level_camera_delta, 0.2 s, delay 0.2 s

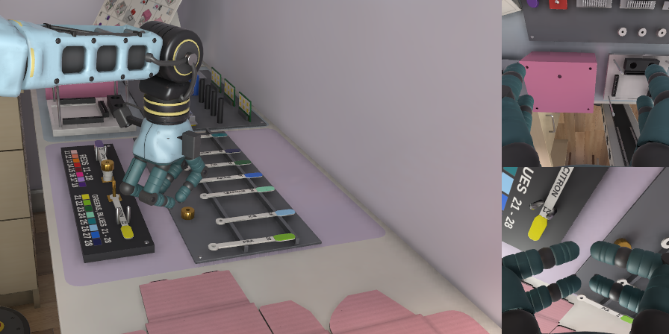R -90 395 685, 0 100 0, 55 0 83, 8, tips 19 -12 109, 19 12 109, -19 11 109, -19 -12 109. L -259 192 1291, 0 100 0, 38 0 -92, 112, tips 19 66 131, 19 -66 131, -19 -66 131, -19 66 131. Base. Camera 1216, 3 43 90, 100 -8 0

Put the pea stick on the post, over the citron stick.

R595508460499407500501t500501500i500500500m500500500r500500500 L500500500500500500500 B500500500
